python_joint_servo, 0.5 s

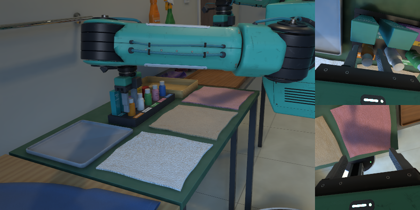R joints 114 60 -92 126 -69 98 -112, 430 -253 988, 0 0 -100, 0 -100 0, 100. L joints 98 36 -105 96 95 -79 65, 610 168 813, 0 0 -100, 11 -99 0, 43. Torso joints 493. Base. Camera -68 942 1173, 55 -77 -33, -82 -57 -6
right.servo_j([1.991, 1.040, -1.609, 2.206, -1.207, 1.703, -1.955])
right.gripper.move(0.100)
left.servo_j([1.710, 0.627, -1.839, 1.682, 1.660, -1.376, 1.141])
left.gripper.move(0.043)
torso.move(0.493)
base.move(0.000, 0.000, 0.000)

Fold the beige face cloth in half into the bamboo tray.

right.servo_j([1.947, 0.895, -1.606, 2.290, -1.223, 1.611, -1.760])
right.gripper.move(0.056)
left.servo_j([1.791, 0.629, -1.816, 1.685, 1.733, -1.441, 1.124])
